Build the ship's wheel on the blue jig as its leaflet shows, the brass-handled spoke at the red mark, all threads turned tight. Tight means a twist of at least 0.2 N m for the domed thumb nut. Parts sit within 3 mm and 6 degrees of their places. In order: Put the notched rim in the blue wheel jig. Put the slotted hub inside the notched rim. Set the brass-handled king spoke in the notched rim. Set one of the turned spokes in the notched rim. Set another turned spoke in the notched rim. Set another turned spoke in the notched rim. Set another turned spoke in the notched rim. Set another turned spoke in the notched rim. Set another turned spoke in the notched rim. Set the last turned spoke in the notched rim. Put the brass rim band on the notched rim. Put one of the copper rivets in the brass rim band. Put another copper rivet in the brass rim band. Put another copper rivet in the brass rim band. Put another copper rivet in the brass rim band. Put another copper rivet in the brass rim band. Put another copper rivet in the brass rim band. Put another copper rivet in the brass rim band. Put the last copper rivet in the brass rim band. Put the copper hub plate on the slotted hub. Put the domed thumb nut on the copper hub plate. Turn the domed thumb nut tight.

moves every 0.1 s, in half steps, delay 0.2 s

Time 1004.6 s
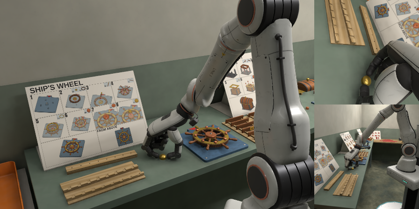C523 R505650482503600500402503518013t525542654i525590656m509562605r486557594l470556584e558512410

Rt500504500i500499500
R502500499t500501499i500498499m500500499
Rt500503498i500496498m500500496r500500496l500500497
Rt501506497i501493496m500499495l501500496
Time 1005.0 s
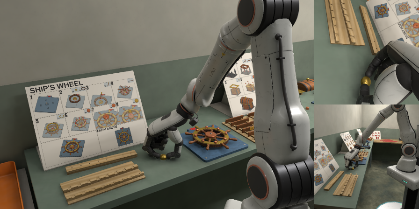C523 R505650482503600500402503518010t524543655i526586657m509562605r486557594l470556584e558512410

R500502500m500500495r500500496l501501496
Rt501507498i501493498m500500495r500500496l501501496
Rm500500496r500500496
R501502497m500500496r500501496l500501497
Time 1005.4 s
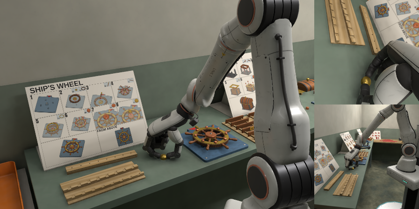C523 R505650482504600500402503518008t525544654i525585655m509562600r486557590l470556581e558512410

Rm500500496r500501496l500501497
Rm500500496r500501496l500501497
Rm500500496r499501496l500501497
hold
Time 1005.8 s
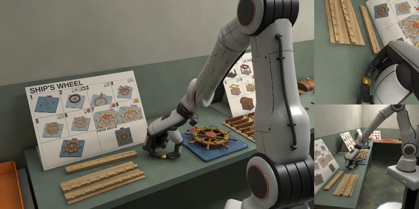C523 R505650482503600500402503518008t525544654i525585656m509562595r486558585l470557576e558512410

R501500497m500501497r499502498l500501498
R501492497
R502480499
R505466502500498500500t500509497i501493497m500501499r500502499
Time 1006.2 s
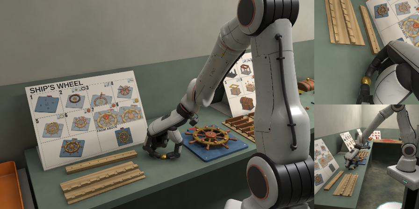C523 R505650482503600500402503518008t525544654i525585656m509562590r486559581l469559573e558512410

R518452511500494500500
R544434524499486498500
R571430540498478496500
R593444554498470496500
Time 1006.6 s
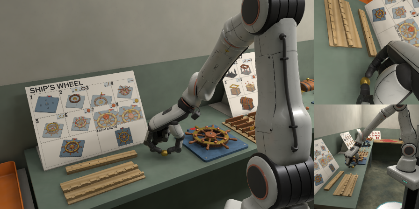C523 R507643483503600500401503516008t524545655i525585657m509564589r486561580l469559572e559511407

R608464563496466495500
R613482565498466495500
R612498563498466495500
R609512560498466495500
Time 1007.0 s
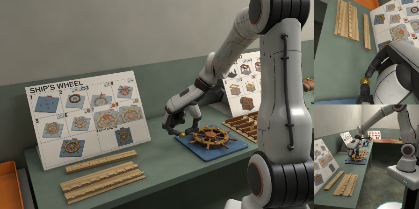C523 R526631494505600501400505495008t524545655i525585657m509564589r486561580l469559572e564512412

R592524553499470494500
R562532535499480494500
R534528517500490496500
R513514505500496496500
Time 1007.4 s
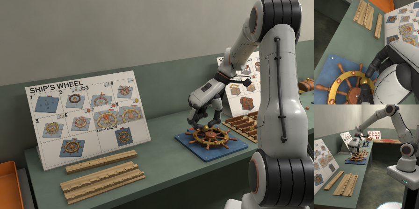C523 R548633507506600502405506470008t524545655i525585657m509564589r486561580l469559572e569520428

R502502499
hold
hold
R499500498
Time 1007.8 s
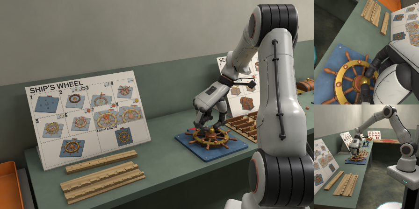C523 R553637510508600502406508466008t524545655i525585657m509564589r486561580l469559572e570523432

R499502498
R499504498502500499500
R499504498
R498504496
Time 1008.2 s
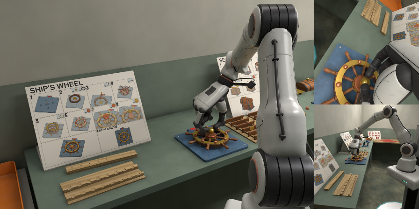C523 R553637510508600502406509466008t524545655i525585657m509564589r486561580l469559572e570523432

R499498498
hold
hold
hold
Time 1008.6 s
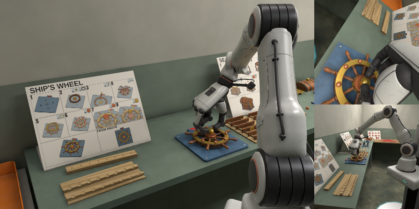C523 R553638510509600503406509466008t524545655i525585657m509564589r486561580l469559572e570523432

hold
hold
R498496496
R498494496
R499494498
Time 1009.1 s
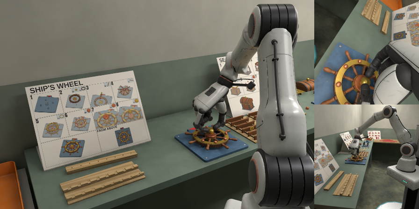C523 R553638510509600503406509466008t524545655i525585657m509564589r486561580l469559572e570523432

R501494497
hold
R499496498
hold
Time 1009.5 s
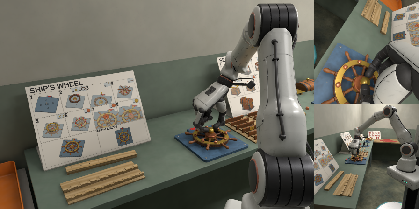C523 R553637510509600503406509466008t524545655i525585657m509564589r486561580l469559572e570523432

hold
hold
R498502496501500502500
R498504496
R500504496
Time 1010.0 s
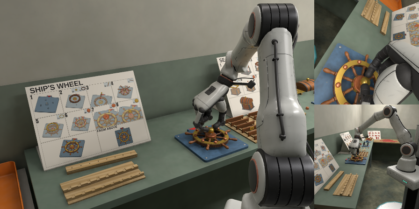C523 R552637510508600503406509466008t524545655i525585657m509564589r486561580l469559572e570523432

R501504497
hold
R498502496
R499498498
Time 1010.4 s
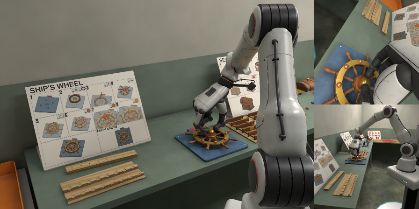C523 R553638510508600503406508466009t524544655i525584656m509564589r486561580l469559572e570523432

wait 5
Rt501503498i501497498m500500502r500500501l500500501
Rt500496500i500504500m500500503r500499503l500499502
Rt498495500i501505500m500499504r500499503l501499503
R498498496t494497500i505504500m500499503r500499503l501499503
Rt489501500i511499500m500500503r500500503
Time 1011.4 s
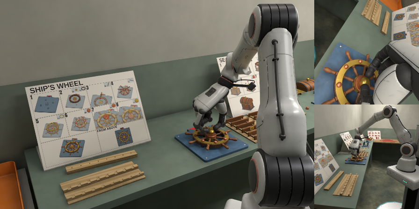C523 R553638510508600503406508466011t524543655i526586656m509564591r486560582l468558574e570523432

Rt487505500i513495500m500500503l501500502
Rt490506500i509494500r500500502
Rt497507500i503493500m500500502l500500502
Rt503508499i497492498r500499502
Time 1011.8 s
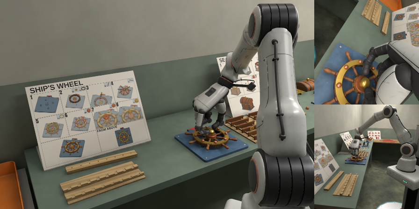C523 R552638510508600503406508466009t511544655i539585656m509563595r486560585l469558577e570523432

Rt506509498i494491497m500500501
Rt507506499i495494498m500500501
Rt507506498i496496498l501500501
Rt508505497i496496497m500500501
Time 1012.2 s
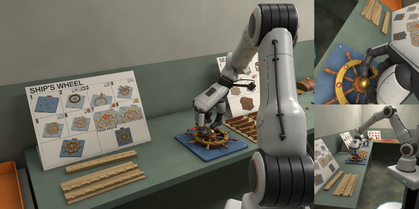C523 R553638510508600503406508466001t510549656i538579656m509563597r486559587l469558578e570523432

Rt508505497i495496497r500500501
Rt509506497i494496497
Rt509506497i494496497
Rt509507497i495495497
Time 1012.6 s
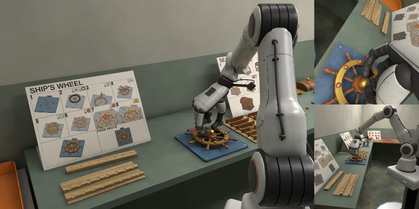C523 R552638510508600503406508466004t513546656i535580657m509563598r486559588l469558579e570523432

Rt509507496i496495497
hold
Rt503499499i498502500m500500501
Rt501496499i499505500
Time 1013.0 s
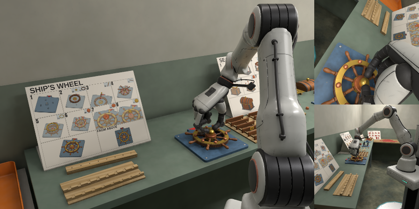C523 R552638510508600503406508466008t522544656i526583657m509563598r486559588l469558579e570523432

Rt501495499i500506500
R499498498500500500500t497497500i504504500
Rt491501500i509499500
Rt487504500i512496500
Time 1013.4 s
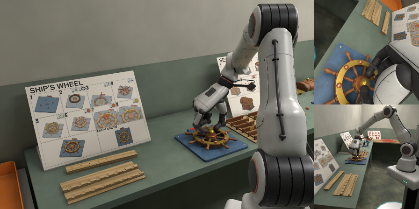C523 R552638509508600503406508466014t523540655i526588657m509563599r486559588l469558579e570523432

Rt488506500i511494500
Rt494506499i505494499
Rt501508499i499493498
Rt506509498i495491497
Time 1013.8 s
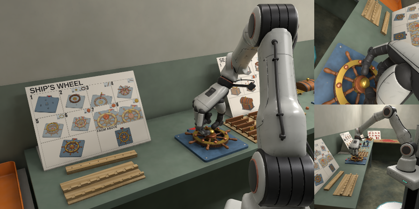C523 R552638510508600503406508466008t509545655i540584657m509563599r486559588l469558579e570523432

Rt507507499i495493498
hold
Rt508506498i496495498
Rt508506497i495496497
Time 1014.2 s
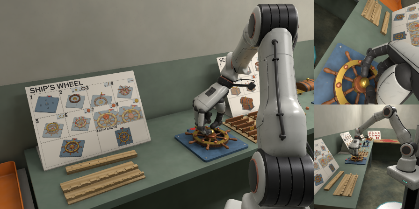C523 R552638510508600503406508466002t510548656i537579656m509563599r486559588l469558579e570523432

Rt509505497i494496497
Rt510506497i494496497
Rt510507496i495495496
Rt509507496i496495496
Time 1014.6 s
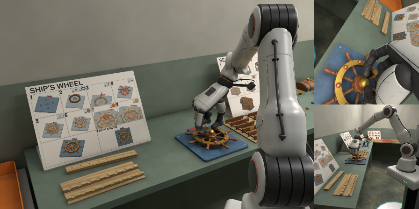C523 R552638510508600503406508466005t514546656i534581657m509563599r486559588l469558579e570523432

Ri497495497
Rt503500499i497501500
Rt502498499i499503500
Rt502495499i500506500
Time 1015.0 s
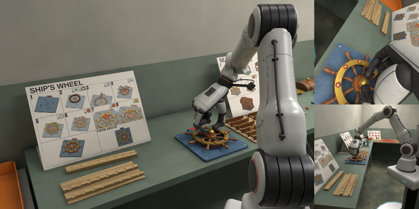C523 R552638510508600503406508466008t522544656i526583656m509563599r486559588l469558579e570523432

Rt499496500i502505500
Rt493499500i506502500
Rt488503500i511497500
Rt487506500i512494500
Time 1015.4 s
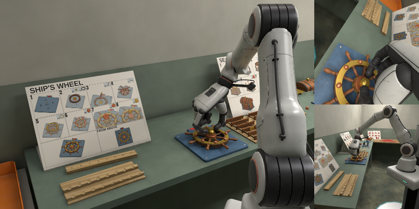C523 R552638510508600503406508466015t523540655i527588656m509563599r486559588l469558579e570523432

Rt492506500i508494500
Rt498507499i501494499
Rt504509499i496492498
Rt506509498i495491497
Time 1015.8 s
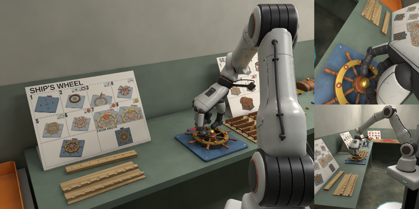C523 R552638510508600503406508466006t509546655i540582656m509563599r486559588l469558579e570523432

Rt507506499i496495498
Rt507506498
Rt508505497i495496497
Rt509505497i495496497
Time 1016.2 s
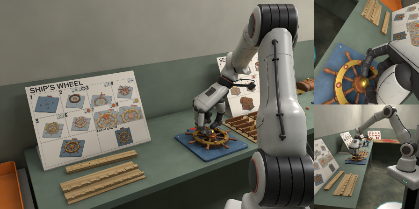C523 R552638510508600503406508466002t510548656i537579656m509563599r486559588l469558579e570523432

Rt509506497i494496497
Rt510506497i495496497
Rt509507496i495495497
Rt509507496i496495497
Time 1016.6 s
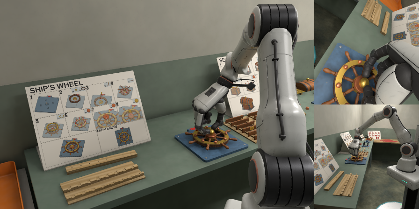C523 R552638510508600503406508466006t516545657i532582657m509563599r486559588l469558579e570523432

hold
Rt503499499i498502500
Rt501496499i499505500
Ri500506500
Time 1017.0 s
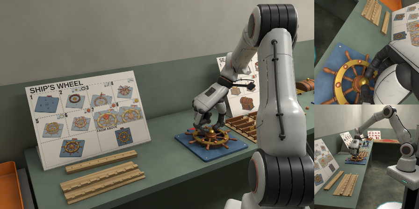C523 R552638510508600503406508466008t523544656i526583657m509563599r486559588l469558579e570523432

Rt495497500i504504500
Rt490501500i510499500
Rt487505500i513495500
Rt489506500i511494500
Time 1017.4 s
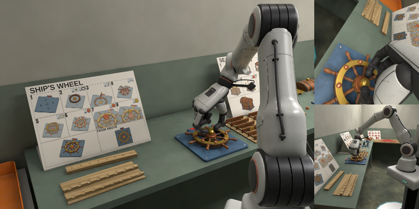C523 R552638510508600503406508466014t521540655i528588657m509563599r486559588l469558579e570523432

Rt496507499i504494499
Rt502508499i497493498
Rt506509498i494491497
Rt507507499
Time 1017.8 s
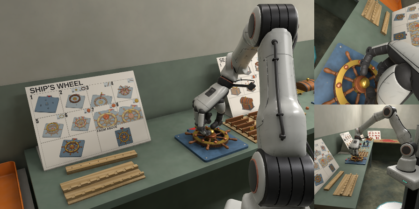C523 R552638510508600503406508466004t509547655i540581656m509563599r486559588l469558579e570523432

Ri496495498
Rt508505498
Rt509505497i495496497
Rt510505497i495496497
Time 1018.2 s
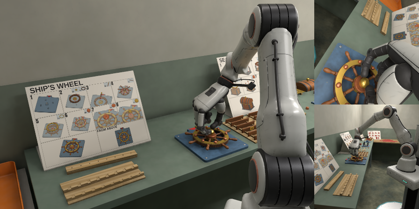C523 R552638510508600503406508466002t511548656i537579657m509563599r486559588l469558579e570523432

Rt510506496i494496496
Rt509507496i494496496
Rt508507496i495495497
Rt507508496
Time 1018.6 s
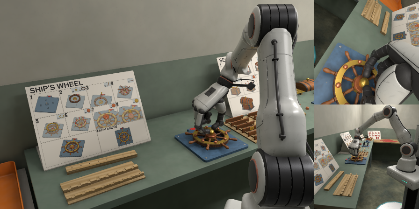C523 R552638510508600503406508466006t517545656i532582657m509563599r486559588l469558579e570523432

Rt503500499i498501500
Rt502497499i499504500
Rt501496499i500506500
Rt498496500i503505500
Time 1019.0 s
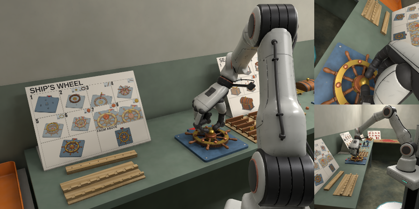C523 R552638510508600503406508466008t523544656i526583656m509563599r486559588l469558579e570523432

Rt492499500i508501500
Rt488503500i512496500
Rt487506500i511494500
Rt492507500i506494500
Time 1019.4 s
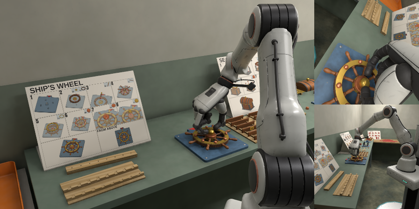C523 R552638510508600503406508466014t518540655i532588657m509563599r486559588l469558579e570523432

Rt500508499i500493498
Rt505509498i496492497
Rt507509498i495492497
Rt507506499i496495499
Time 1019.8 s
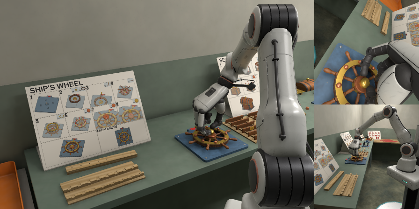C523 R552638510508600503406508466002t509548655i539579655m509563599r486559588l469558579e570523432

Rt508505498i496495498
Rt509505497i495496497
Rt509505497i494496497
R501502497t510506497i494496497
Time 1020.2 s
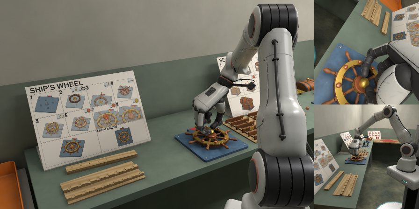C523 R552638510508600503406508466003t511547657i537579657m509563599r486559588l469558579e570523432

Rt510507496i495496497
Rt509507496i496495497
Ri496495497
Rt506508496
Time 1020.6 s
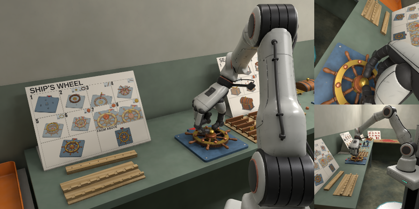C523 R552638510508600503406508466007t519545657i529583657m509563599r486559588l469558579e570523432

Rt502498499i498503500
Rt501496499i500506500
Rt499496499i501506500
Rt494498500i505503500
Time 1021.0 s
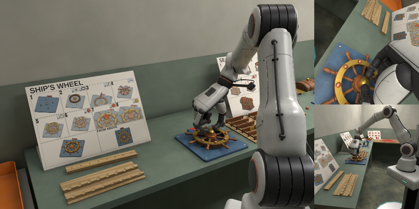C523 R552638510508600503406508466009t523544656i525584656m509563599r486559588l469558579e570523432

Rt489502500i510498500
Rt487505500i513495500
Rt490506500i509494500
Rt497507499i503493499
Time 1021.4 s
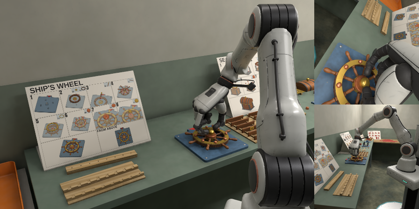C523 R552638510508600503406508466012t515542655i534587656m509563599r486559588l469558579e570523432

Rt503508499i497492498
Rt507509498i495491497
Rt507506499i496494498
Rt508505498i496495498
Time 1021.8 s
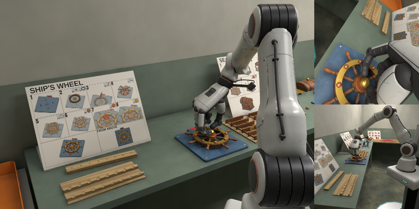C523 R552638510508600503406508466001t509549655i539579655m509563599r486559588l469558579e570523432

Rt508505498i495496498
Rt509505497i495496497
Rt509506497i494496497
Rt510506496i495496496
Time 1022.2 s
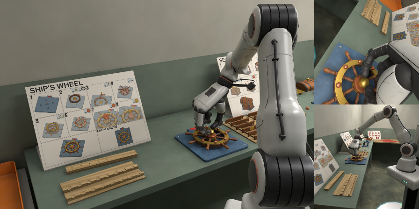C523 R552638510508600503406508466003t512547656i536580657m509563599r486559588l469558579e570523432

Rt510507496i495495497
Ri496495497
Rt507508496i497494497
Rt503499499i497502500
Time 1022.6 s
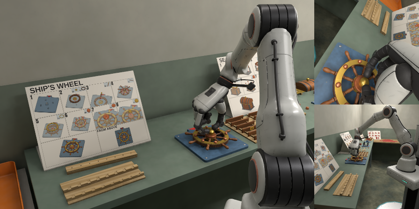C523 R552638510508600503406508466007t520544656i529583657m509563599r486559588l469558579e570523432

Rt502496499i499505500
Rt501495499i500506500
Rt496497500i503504500
Rt491501500i509500500
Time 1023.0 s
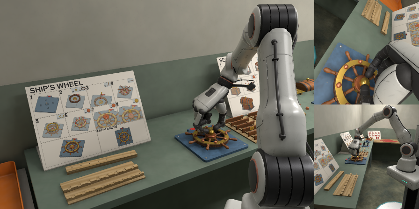C523 R552638510508600503406508466011t524542655i526586656m509563599r486559588l469558579e570523432

Rt487504500i512496500
Rt488506500i511494500
Rt494506500i505494500
Rt501508499i499493498
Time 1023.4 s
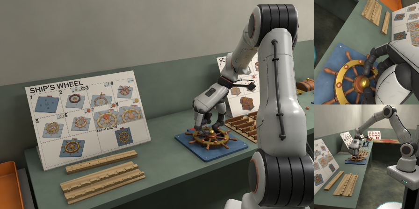C523 R552638510508600503406508466011t512543655i537586657m509563599r486559588l469558579e570523432

Rt505509498i495491497
Rt507507499
Ri496495498
Rt508505498
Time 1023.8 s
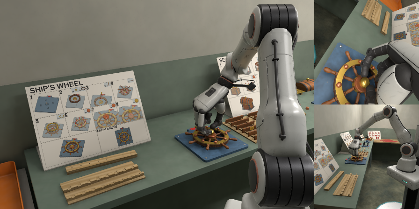C523 R552638510508600503406508466001t510549655i538579656m509563599r486559588l469558579e570523432

Rt508505497i495496497
Rt509505497i494496497
Rt510506497i494496497
Rt510506496i495495497
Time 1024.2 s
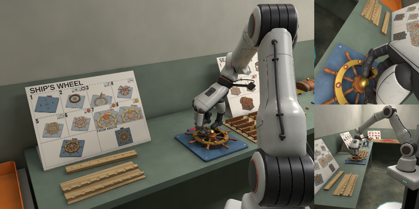C523 R552638510508600503406508466004t513546656i535581657m509563599r486559588l469558579e570523432

Rt509507496i496495497
Rt508507496i497494497
Rt503500499i497501500
Rt502498499i499504500
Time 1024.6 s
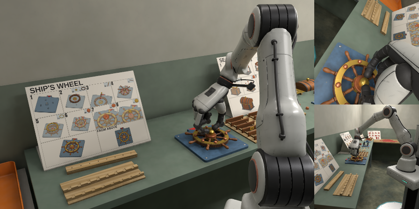C523 R552638510508600503406508466008t521544656i528583657m509563599r486559588l469558579e570523432

Rt501496499i500506500
Rt499496500i502505500
Rt493498500i506501500
Rt488502500i511497500
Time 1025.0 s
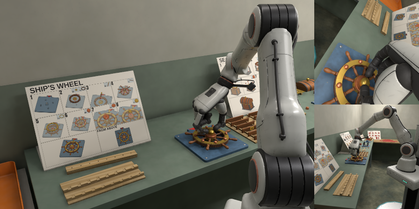C523 R552638510508600503406508466013t524541655i526588657m509563599r486559588l469558579e570523432

Rt487506500i512494500
Rt492507499i508494499
Rt498507499i501494499
Rt504508499i496492498
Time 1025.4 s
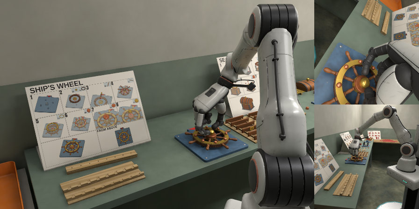C523 R552638510508600503406508466008t510544655i539584657m509563599r486559588l469558579e570523432

Rt506509498i495492497
Rt507506499i496495498
hold
Rt508505498i495496497
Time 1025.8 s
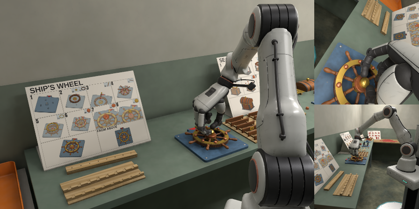C523 R552638510508600503406508466001t510549655i538579656m509563599r486559588l469558579e570523432

Rt509505497i495496497
Rt510505497i494496497
Rt509506496i494495496
Rt509507496i495495496
